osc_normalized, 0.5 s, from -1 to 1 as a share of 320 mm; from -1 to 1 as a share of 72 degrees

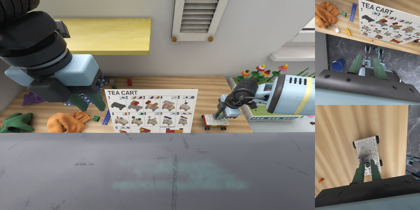R 391 -344 95, 0 0 -100, -100 0 0, 18. L 259 162 403, 0 0 -100, 0 -100 0, 35. Base. Head 0 57. Camera 118 0 621, 55 0 -84, 0 -100 0

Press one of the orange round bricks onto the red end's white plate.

[-0.033, 0.042, 0.062, 0.000, 0.001, 0.014, 0.67, 0.000, 0.000, 0.000, 0.000, 0.000, 0.000, 0.37, 0.000, 0.000, 0.000, 0.000, 0.000]
